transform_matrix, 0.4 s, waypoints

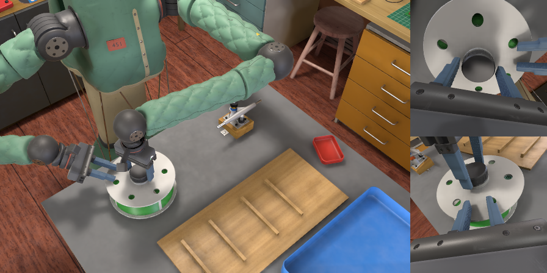R 587 -277 86, 53 72 -45, 81 -59 0, 30. L 636 -209 100, 0 0 -100, -88 -48 0, 70. Camera 1379 -436 1168, -54 34 -77, 53 85 0
right matrix: 0.264 0.808 0.526 0.587 0.367 -0.589 0.720 -0.277 0.892 0.004 -0.452 0.086; gripper: 0.030
left matrix: 0.483 -0.876 -0.001 0.636 -0.876 -0.483 -0.001 -0.209 0.000 0.002 -1.000 0.100; gripper: 0.070

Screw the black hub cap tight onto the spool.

right matrix: 0.284 0.810 0.512 0.587 0.393 -0.586 0.709 -0.277 0.874 0.000 -0.485 0.078
left matrix: 0.678 -0.735 0.005 0.637 -0.735 -0.678 -0.004 -0.209 0.007 -0.001 -1.000 0.099; gripper: 0.071
